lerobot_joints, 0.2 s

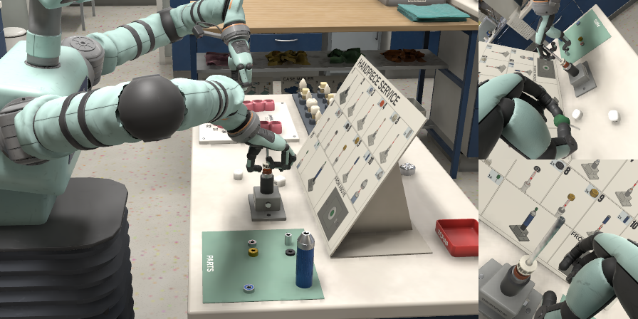R joints 112 70 -95 125 -136 68 -103, 499 -116 97, 1 20 -98, 100 0 1, 19, tips 14 17 90, 14 62 91, 6 36 63. L joints 84 71 -46 113 131 -84 18, 455 129 185, 0 0 -100, -34 94 0, 4, tips 15 -27 90, 16 -48 92, 5 -38 54. Torso joints 210. Base. Camera 367 -1280 642, 6 91 -40, 100 -6 0
{"right_j1.pos": 111.7, "right_j2.pos": 69.6, "right_j3.pos": -95.4, "right_j4.pos": 125.1, "right_j5.pos": -135.5, "right_j6.pos": 67.9, "right_j7.pos": -102.7, "right_grip.pos": 23, "right_thumb_x.pos": 13.6, "right_thumb_y.pos": 17.4, "right_thumb_z.pos": 90.3, "right_index_x.pos": 13.7, "right_index_y.pos": 61.6, "right_index_z.pos": 91.4, "right_middle_x.pos": 5.6, "right_middle_y.pos": 36.2, "right_middle_z.pos": 62.5, "left_j1.pos": 84.5, "left_j2.pos": 71.1, "left_j3.pos": -46.2, "left_j4.pos": 113.3, "left_j5.pos": 131.3, "left_j6.pos": -83.7, "left_j7.pos": 18.0, "left_grip.pos": 4, "left_thumb_x.pos": 14.9, "left_thumb_y.pos": -26.8, "left_thumb_z.pos": 90.1, "left_index_x.pos": 15.7, "left_index_y.pos": -48.0, "left_index_z.pos": 91.5, "left_middle_x.pos": 5.4, "left_middle_y.pos": -37.8, "left_middle_z.pos": 54.1, "t1.pos": 210.0, "forward.pos": 0.0, "left.pos": 0.0, "turn_left.pos": 0.0}

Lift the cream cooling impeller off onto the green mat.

{"right_j1.pos": 112.4, "right_j2.pos": 64.6, "right_j3.pos": -94.5, "right_j4.pos": 123.6, "right_j5.pos": -136.5, "right_j6.pos": 70.2, "right_j7.pos": -100.3, "right_grip.pos": 23, "right_thumb_x.pos": 13.1, "right_thumb_y.pos": 17.6, "right_thumb_z.pos": 90.3, "right_index_x.pos": 13.5, "right_index_y.pos": 61.1, "right_index_z.pos": 91.3, "right_middle_x.pos": 5.6, "right_middle_y.pos": 36.2, "right_middle_z.pos": 62.2, "left_j1.pos": 84.5, "left_j2.pos": 71.1, "left_j3.pos": -46.2, "left_j4.pos": 113.3, "left_j5.pos": 131.3, "left_j6.pos": -83.7, "left_j7.pos": 18.0, "left_grip.pos": 0, "left_thumb_x.pos": 15.3, "left_thumb_y.pos": -29.9, "left_thumb_z.pos": 89.1, "left_index_x.pos": 16.0, "left_index_y.pos": -43.7, "left_index_z.pos": 89.2, "left_middle_x.pos": 5.4, "left_middle_y.pos": -37.3, "left_middle_z.pos": 54.4, "t1.pos": 210.0, "forward.pos": 0.0, "left.pos": 0.0, "turn_left.pos": 0.0}
